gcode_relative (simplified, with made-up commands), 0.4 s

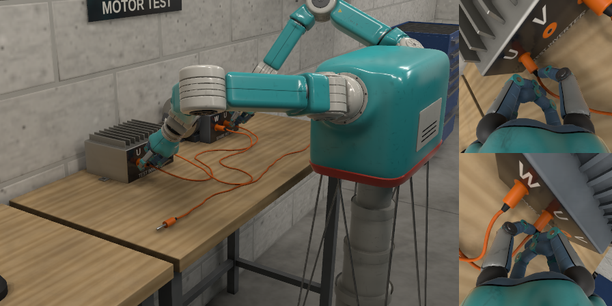R 539 -83 53, 52 3 -86, 7 -100 0, 1, tips 0 -9 117, -12 0 96, 0 6 117, 17 0 76. L 505 378 55, 61 2 -79, 5 -100 1, 30, tips 0 14 122, -12 0 96, 0 -30 123, 17 0 76. Base. Camera -494 1421 600, 54 -77 -34, -82 -58 1

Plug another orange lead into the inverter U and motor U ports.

T1 G91 G1 X-9.5 Y-0.5 Z-0.6 A0.0 B0.0 C0.0 S0.0
T2 G91 G1 X0.5 Y0.0 Z-0.3
